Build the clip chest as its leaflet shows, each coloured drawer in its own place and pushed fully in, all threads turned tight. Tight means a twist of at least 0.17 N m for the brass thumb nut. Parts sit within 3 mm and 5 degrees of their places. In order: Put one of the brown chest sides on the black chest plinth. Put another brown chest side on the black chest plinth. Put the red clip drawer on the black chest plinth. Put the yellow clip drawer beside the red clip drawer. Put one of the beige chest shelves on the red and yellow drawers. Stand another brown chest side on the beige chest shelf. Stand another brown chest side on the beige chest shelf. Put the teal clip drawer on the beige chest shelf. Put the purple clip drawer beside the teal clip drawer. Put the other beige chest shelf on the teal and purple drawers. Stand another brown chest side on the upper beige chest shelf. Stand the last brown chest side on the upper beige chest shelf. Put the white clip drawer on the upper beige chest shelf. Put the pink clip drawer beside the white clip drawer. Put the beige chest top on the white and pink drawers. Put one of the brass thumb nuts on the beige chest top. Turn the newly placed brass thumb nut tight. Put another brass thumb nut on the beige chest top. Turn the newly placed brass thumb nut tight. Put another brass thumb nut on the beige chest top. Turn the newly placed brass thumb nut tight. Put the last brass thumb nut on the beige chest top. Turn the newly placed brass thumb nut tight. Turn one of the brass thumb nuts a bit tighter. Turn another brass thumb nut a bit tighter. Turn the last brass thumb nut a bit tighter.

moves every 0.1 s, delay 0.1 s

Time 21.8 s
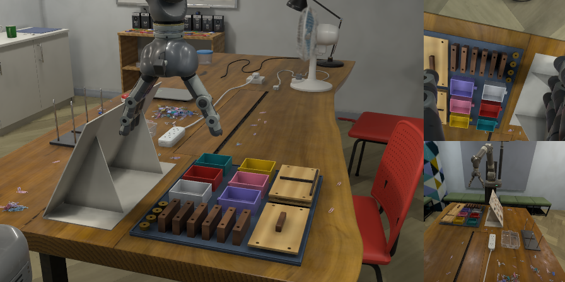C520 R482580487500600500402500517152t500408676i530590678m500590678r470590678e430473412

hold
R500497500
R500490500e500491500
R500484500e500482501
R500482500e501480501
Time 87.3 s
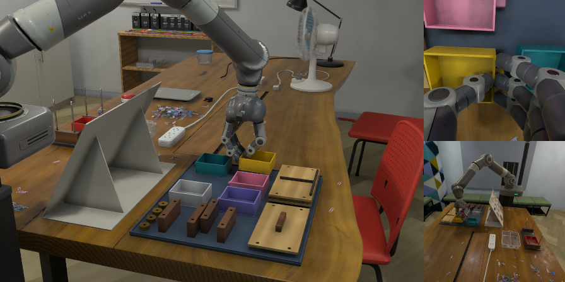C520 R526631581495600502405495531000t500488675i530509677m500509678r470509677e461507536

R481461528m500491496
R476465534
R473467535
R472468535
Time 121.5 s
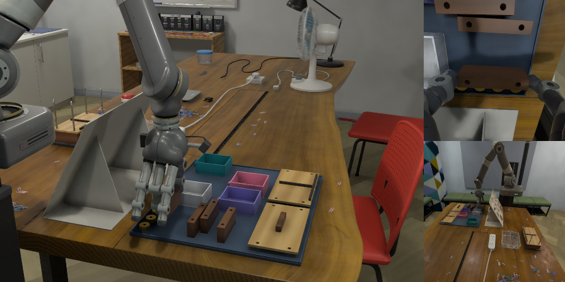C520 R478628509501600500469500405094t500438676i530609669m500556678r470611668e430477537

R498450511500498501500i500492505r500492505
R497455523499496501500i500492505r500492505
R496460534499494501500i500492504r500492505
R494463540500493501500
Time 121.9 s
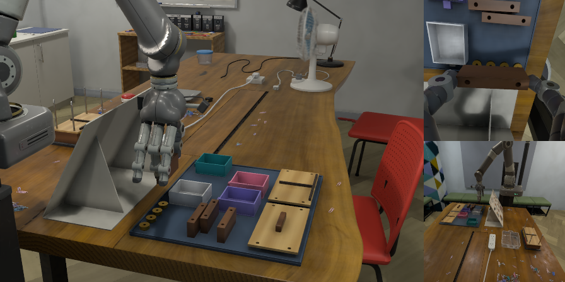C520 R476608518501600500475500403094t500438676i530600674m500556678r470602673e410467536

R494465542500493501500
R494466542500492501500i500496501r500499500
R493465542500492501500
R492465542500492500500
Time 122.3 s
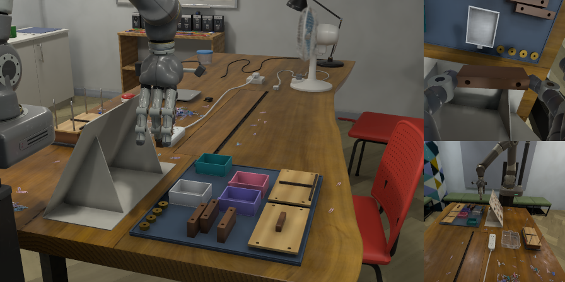C520 R473592537500600500486500401094t500439676i530595676m500556678r470598675e396462528

R491465542500492500500t500513500r500498501
R491464541500492501500
R492465541500492501500
R490468543500492501500
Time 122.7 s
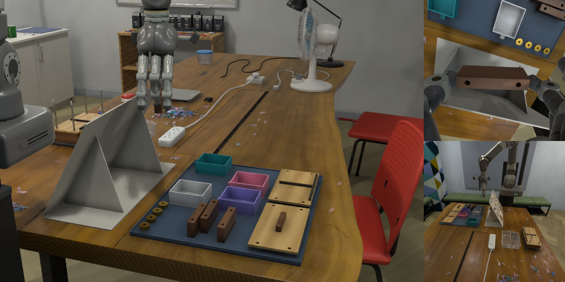C520 R470576555501600499498499400094t500438676i530594676m500556678r470597676e391460518

R488472546500491501500
R487480549501490501500
R486489551501489500500
R485494552500489500500
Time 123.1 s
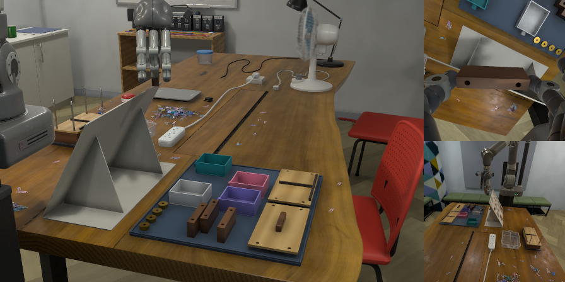C520 R464567576501600500513500401094t500438676i530594676m500556678r470596676e389460523

R483497552500489501500
R482499552501489501500
R481499551501488500500
R480500550501488500500
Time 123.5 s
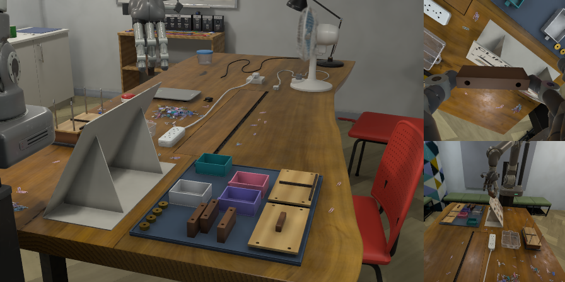C520 R456566599500600499530499405094t500438676i530594676m500556678r470596676e387463537

R479503550501488500500
R478507549501488500500
R477510548501488500500
R476512546501488500500
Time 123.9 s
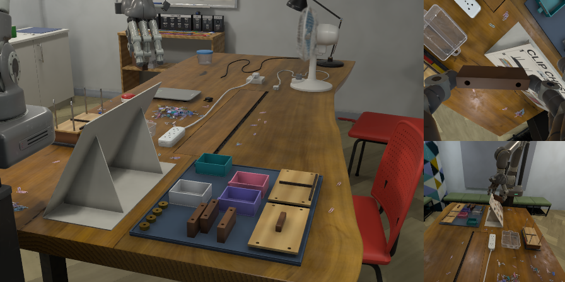C520 R446569621500600499547499412094t500438676i530594676m500556678r470596676e385468550

R475514545501488500500
R474516544501488500500
R473516544501488500500
R472516543501488500500
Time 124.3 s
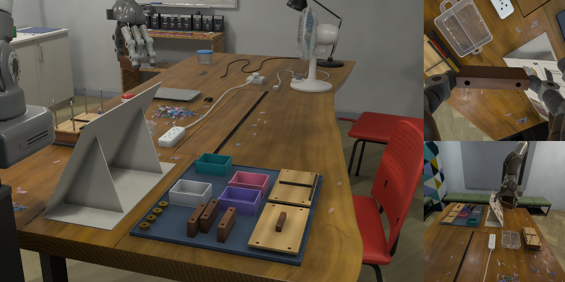C520 R434576641500600499563499422094t500438676i530594676m500556678r470596676e383476563

R470517541501487500500
R469518540501487500500
R468518539501487500500
R466518538501487500500
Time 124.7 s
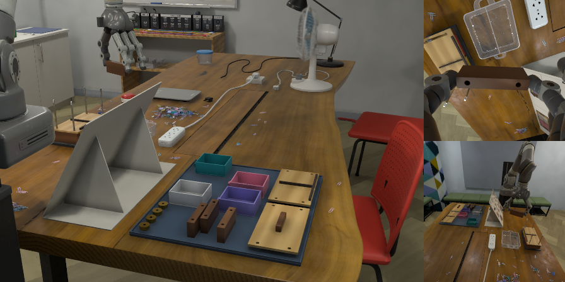C520 R422583657500600499575499434094t500438676i530594676m500556678r470596676e381482572

R465519536501487500500
R464519535501487500500
R463519533501487500500
R464518530501487500500
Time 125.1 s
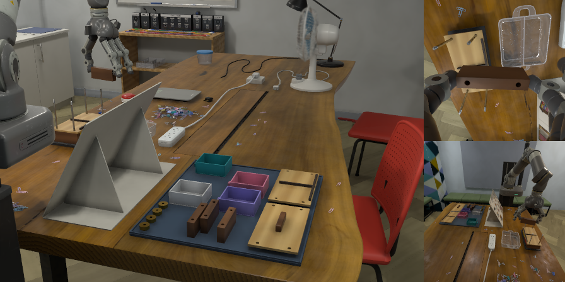C520 R406591673500600499587499451094t500438676i530594676m500556678r470596676e378493582

R467517526501488501500
R475513518501492501500
R485507511502495500500
R494502505
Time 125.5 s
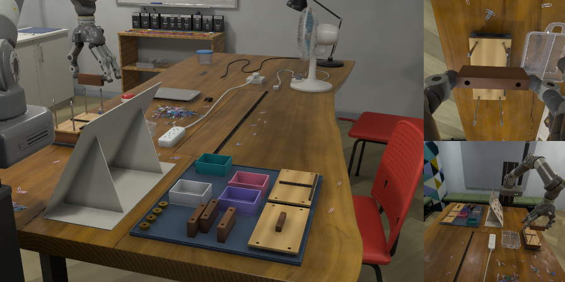C520 R393598683500600499594499465094t500438676i530594676m500556678r470596676e374503590

R499500501
hold
hold
R500499500
hold
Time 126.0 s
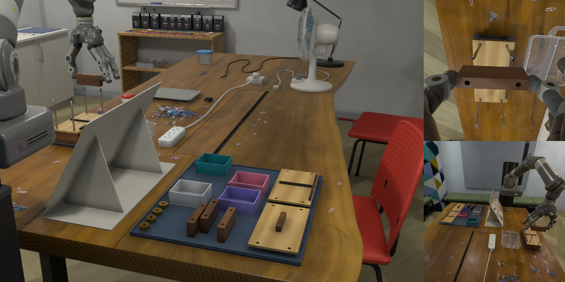C520 R392599683500600500594500466094t500438676i530594676m500556678r470596676e374504590

R501501503499500500500
R502502507
R503504509499500500500
R503507508498500500500
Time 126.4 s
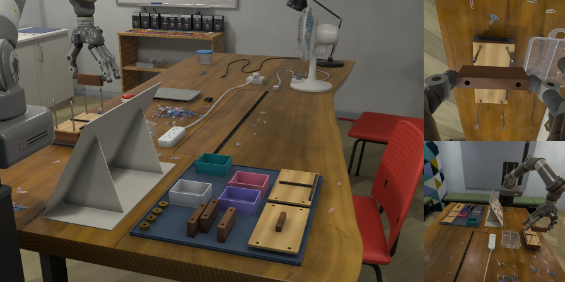C520 R393599686500600499594499466094t500438676i530594676m500556678r470596676e375508592

R503508506
R501508503
R500507500
R500507499
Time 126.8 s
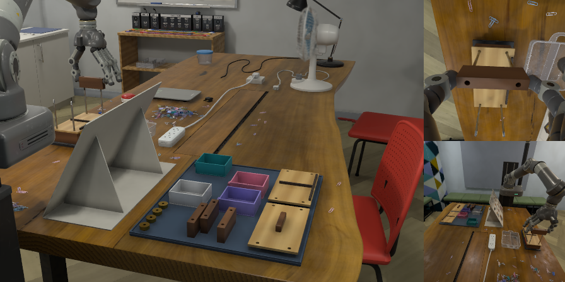C520 R394603688500600497594499466094t500438676i530594676m500556678r470596676e376512595

R500508500
R500508500
R500505500
R500502500
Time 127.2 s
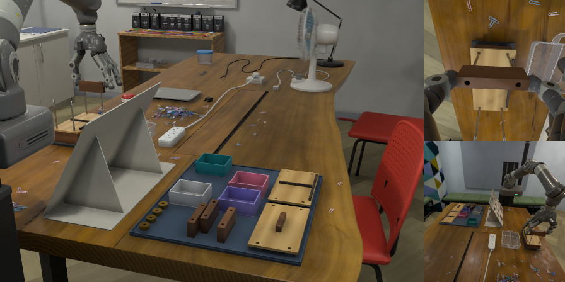C520 R394606688500600497594499466094t500438676i530594676m500556678r470596676e376513595

hold
hold
R500504500
R500510500
R500519499
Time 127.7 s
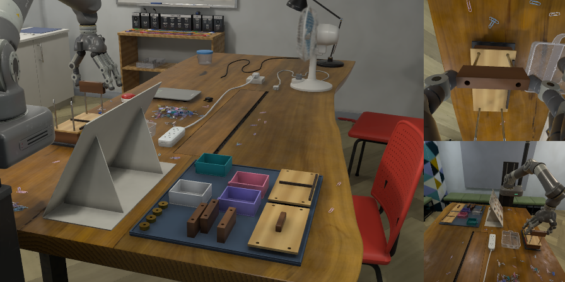C520 R394608688500600498594499466094t500438676i530594676m500556678r470596676e376514596

R500525499
R501528500
R500528500
R500526500
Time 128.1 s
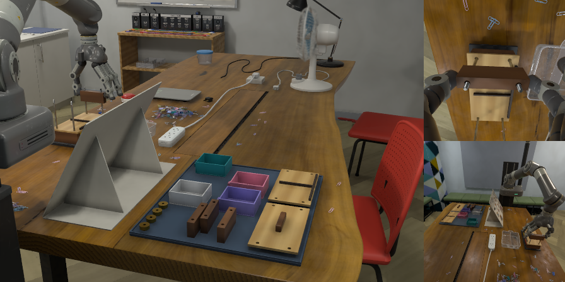C520 R394617688500600497594499466094t500438676i530594676m500556678r470596676e376517597

R500521500
R500516500
R500510500
R500505500
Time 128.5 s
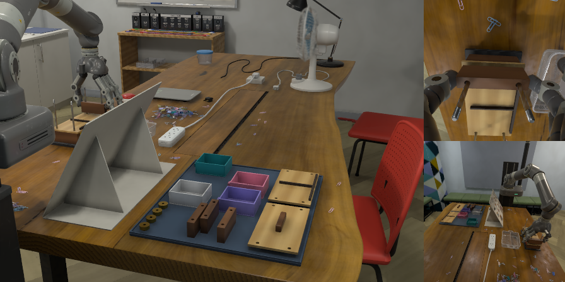C520 R394628688500600497594499466094t500438676i530594676m500556678r470596676e376522599

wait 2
Rt500507500m500490500
Rt500501500m500499500
Rt500498500m500501500
Rt500497500m500502500
Rt500496501m500503500
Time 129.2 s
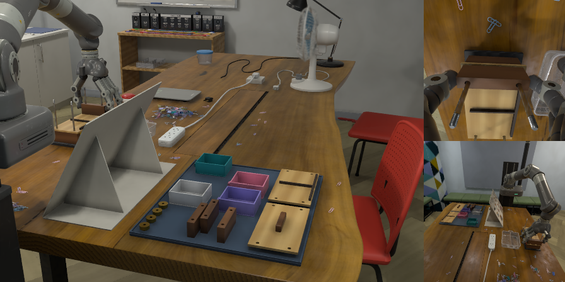C520 R394628688500600498594499466099t500436676i530594676m500558678r470596676e376522599

Rt500496501i500502499m500504500r500502499
Ri500504498m500504500r500504498
Rt500496500i500514493m500509500r500515491
Rt500496499i500522487r500517490
R501499500t500498499i500521488r500516490
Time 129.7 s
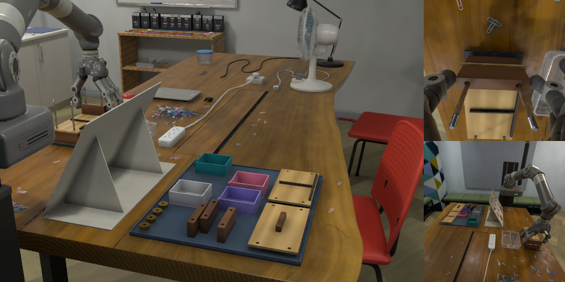C520 R394628688500600498594499466110t500432677i530602672m500565678r470604672e376522599

R501495499i500513491r500515489
R500488499i500510493r500511491
R499477500r500508493
R500463501t500499500i500505496
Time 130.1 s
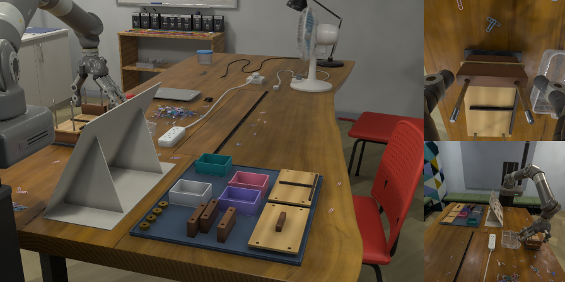C520 R394625687500600498594499466115t500430676i530619662m500568678r470621660e376519598

R501452498i500505496r500502498
R503448494i500504496
R509453485500503500500
R518465471500507499500
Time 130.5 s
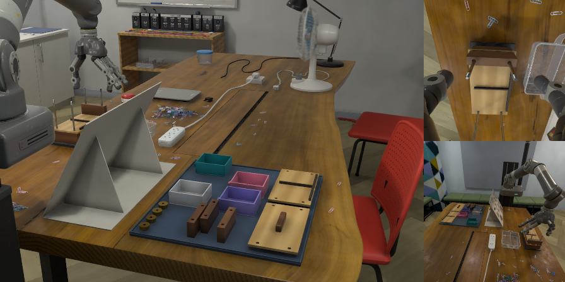C520 R394607686500600498594499466116t500429676i530623659m500568678r470624657e376511594

R524474461499509500500i500504496
R527478457499510500500i500503497
R529480456500511500500
R527481455500510500500
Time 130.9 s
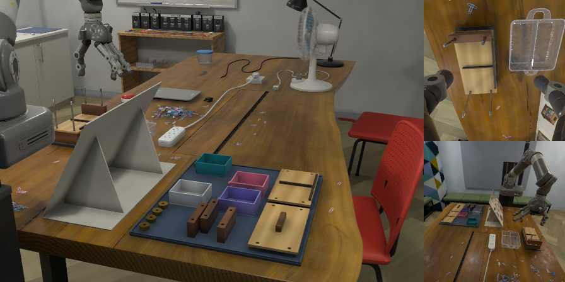C520 R406593669500600499588499452116t500429676i530621660m500568678r470624657e377489579

R527480455499510499500i500503497
R528481456499510499500
R528481457499510500500
R528481456499510500500i500503497
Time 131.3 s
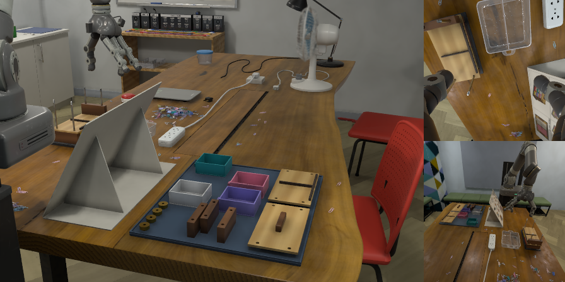C520 R418584649501600500579500439116t500429676i530619662m500568678r470624657e379477564

R528481456499511500500
R527482456499511500500i500503497
R528483456499510500500i500503497
R529484455499510499500i500503497
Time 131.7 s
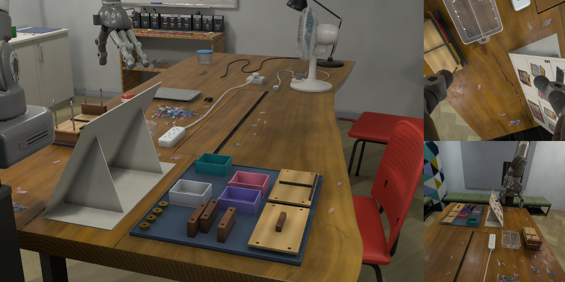C520 R428577632500600500570500428116t500429676i530618663m500568678r470624657e381470553

R529488455499511499500
R529493454499511500500i500505496
R523497465499508500500
R511499484
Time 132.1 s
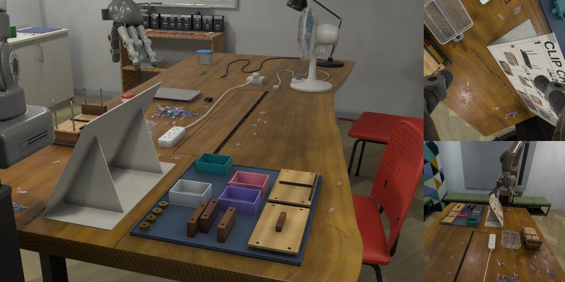C520 R442571610500600501556500417116t500429676i530617664m500569678r470624657e385463538

R502500497498501500500i500505496
Ri500505496
hold
R507499490500502500500
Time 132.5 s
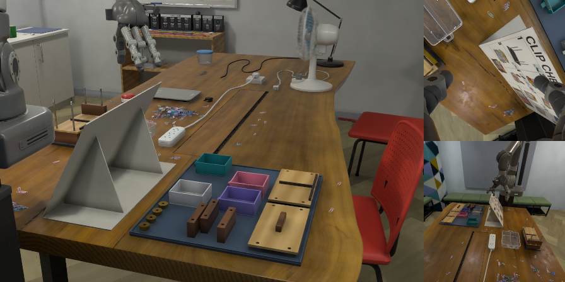C520 R443571608500600499554499416116t500429676i530623659m500569678r470624657e385464538

R519499471500507500500
R528499456500510500500
R530499452500511500500
R528500453500511500500
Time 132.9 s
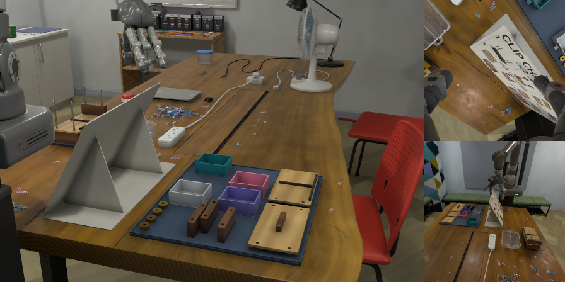C520 R452571594500600499545499411116t500429676i530625657m500569678r470624657e388461530

R528501454500511500500
R529501454500511500500
R530502454499511500500
R528508455499510499500
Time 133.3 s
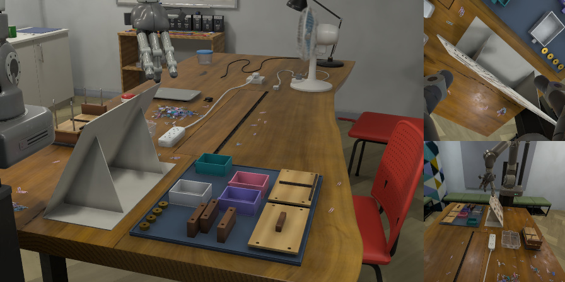C520 R465571573500600500529500404116t500429676i530625657m500569678r470624657e391461524

R526517457499510499500
R526524459499509500500
R525528461500509500500
R524530461500509499500
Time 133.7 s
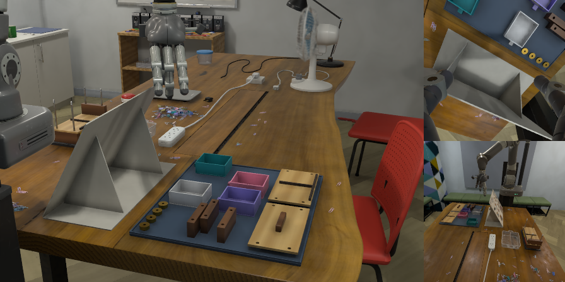C520 R477580554499600500515500401116t500429676i530625657m500569678r470624657e396463531

R524531461500509499500
R524531462500509499500
R524531463499509499500
R524530462499509499500
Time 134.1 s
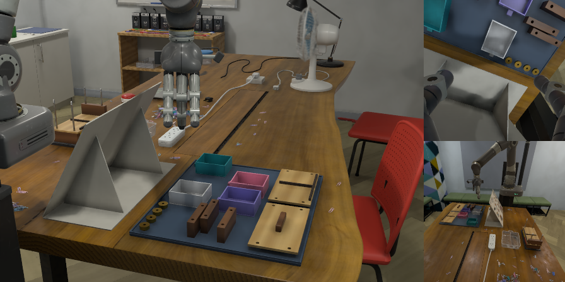C520 R486592539499600500502500400116t500429676i530625657m500569678r470624657e405467538

R524530462500509499500
R524531462500509499500
R524531462500509499500
R524531463500509499500
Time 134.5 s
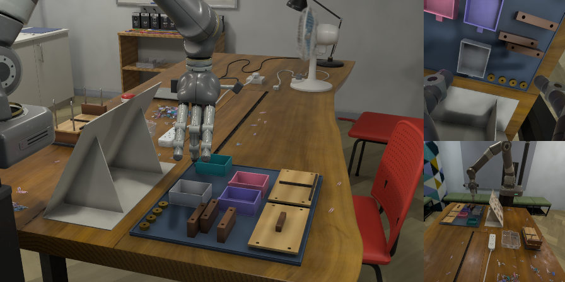C520 R498608520499600500487499401116t500429676i530625657m500569678r470624657e428478544

R524531463500509498500
R523531464500508498500
R521530467500508499500
R517526475500506499500
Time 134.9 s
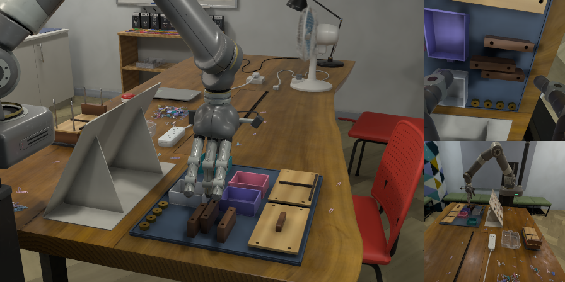C520 R508622503499600500474500404116t500429676i530625657m500569678r470624657e445490540

R510520487500503499500
R504511495
R502504500
hold
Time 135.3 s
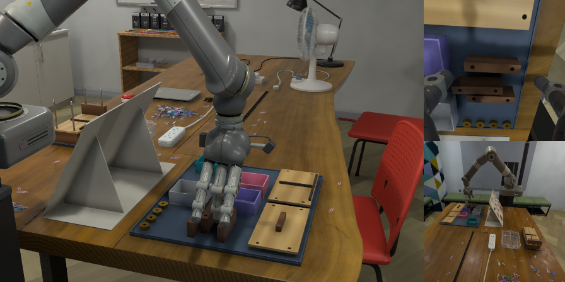C520 R512629497499600500470500405116t500429676i530625657m500569678r470624657e451495538

R500500501500501499500
hold
hold
R500506501
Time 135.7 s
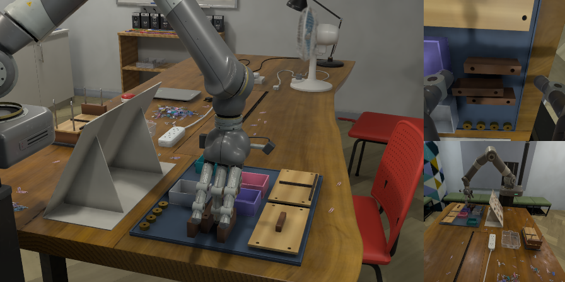C520 R512629497500600500469500405116t500429676i530625657m500569678r470624657e450494538

R500513501
R500519500
R500521500
R500518500
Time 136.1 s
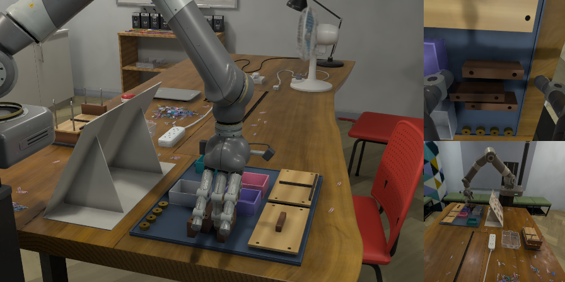C520 R512636498500600500469500405116t500429676i530625657m500569678r470624657e454499538

R500512500
R499506500
hold
R500500501
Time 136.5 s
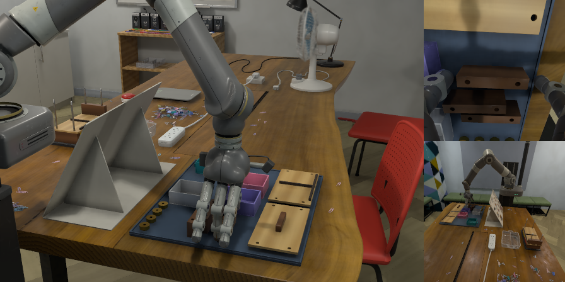C520 R512640498500600500469500405116t500429676i530625657m500569678r470624657e456501538

hold
hold
hold
Rt500505500m500495500
hold
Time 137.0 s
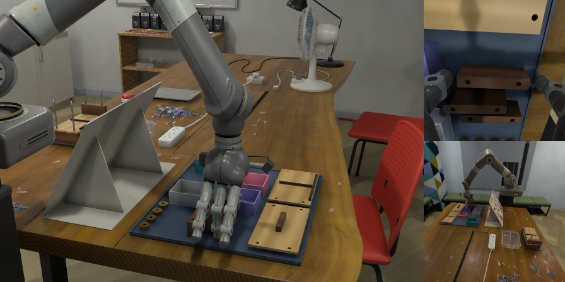C520 R512640498500600500469500405115t500429676i530625657m500568678r470624657e455501538

Rm500495500
Rt500503500m500494500
Rm500494500
Rt500502500m500494500
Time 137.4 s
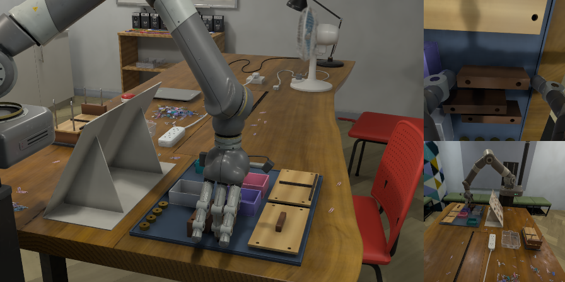C520 R512640498500600500469500405104t500433676i530625657m500561678r470624657e455500538

Rt500503500m500495500
Rt500504500m500494500
Rt500504500
Rt500501500m500499500
Rt500504500i500498502m500493500r500499501
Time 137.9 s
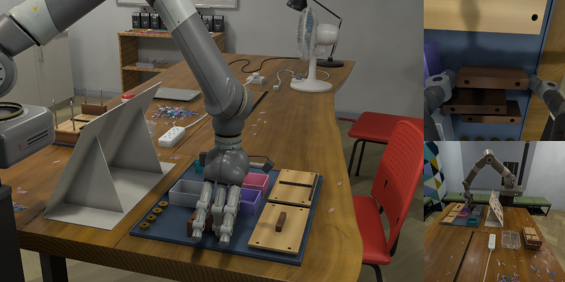C520 R512640498500600500469500405097t500436676i530625657m500557678r470624657e455500538

Rt500509500i500494505m500486499r500494505
Rt500513500i500493506m500480499r500493506
Ri500493506r500492506
R500496500t500515500i500492506m500479498r500492506
R500489500i500492506r500492506
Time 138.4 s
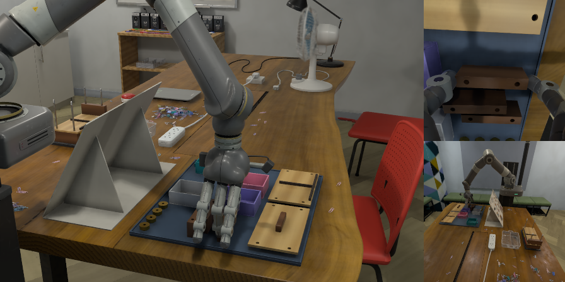C520 R512640498500600500469500405094t500437676i530618663m500554678r470617663e455501538

R498478503500499500500i500492506r500492505
R495465509500498500500i500492505r500492505
R490459519500496500500i500493505r500492505
R484461529500493501500i500496502r500492505
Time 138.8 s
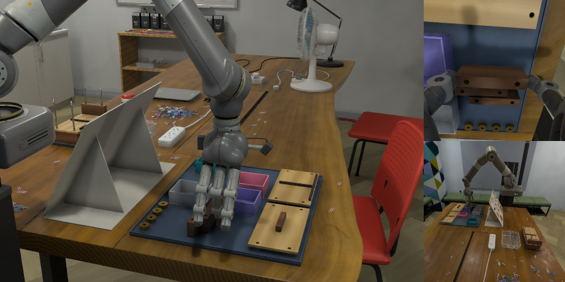C520 R510626502501600500472500404094t500437676i530607671m500554678r470607670e446491540

R480465536500491501500i500496502r500492505
R479466538500490501500i500501499r500491504
R478466537500490501500
R478466537500491501500
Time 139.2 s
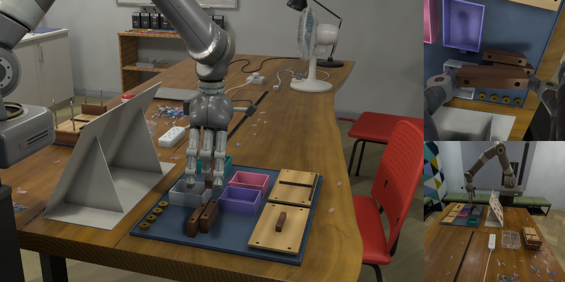C520 R501611518501600500486500401094t500437676i530602674m500554678r470596675e428479544

R478466537500491501500
R477466537500490501500
R476466537500490501500
R476466537500491501500
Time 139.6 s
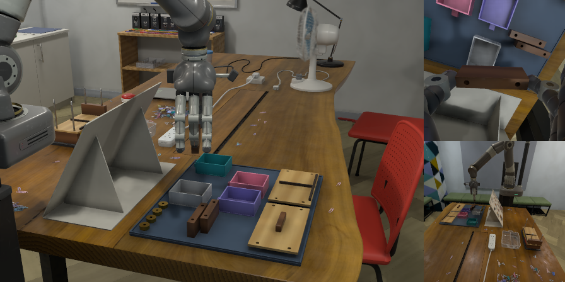C520 R491595534501600500501500400094t500437676i530603673m500555678r470595676e410469541

R475467536499490501500
R475467536499490501500
R474466536500490501500
R474466535500490501500
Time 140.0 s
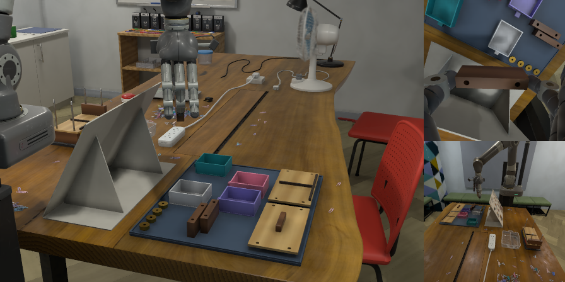C520 R481582548501600500513500401094t500437676i530603673m500555678r470595676e398464534

R473468535500490501500
R471472537500490502500
R468479539500489502500
R466485541500488501500
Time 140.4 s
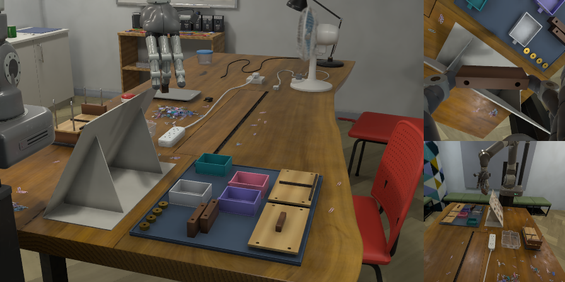C520 R467568566500600500531500405094t500437676i530603673m500555678r470595676e390460518

R464491541500488500500
R462496540500488501500
R462500540500487501500
R462503540500487501500
